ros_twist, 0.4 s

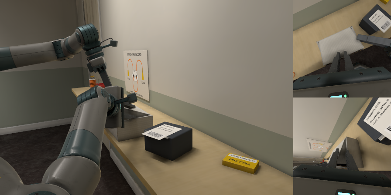R 646 -57 108, 64 67 -37, -16 -36 -92, 28. L 610 54 152, 29 -9 -95, -28 -96 0, 16. Base. Camera 370 -809 336, 40 89 -21, 91 -42 -4

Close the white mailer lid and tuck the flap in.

right_twist: {linear: {x: -0.040, y: -0.054, z: 0.033}, angular: {x: 0.01, y: 0.01, z: 0.04}}
right_gripper: {position: 0.030}
left_twist: {linear: {x: -0.022, y: -0.001, z: -0.093}, angular: {x: 0.00, y: -0.01, z: 0.01}}
left_gripper: {position: 0.016}
cmd_vel: {linear: {x: 0.000, y: 0.000}, angular: {z: 0.000}}
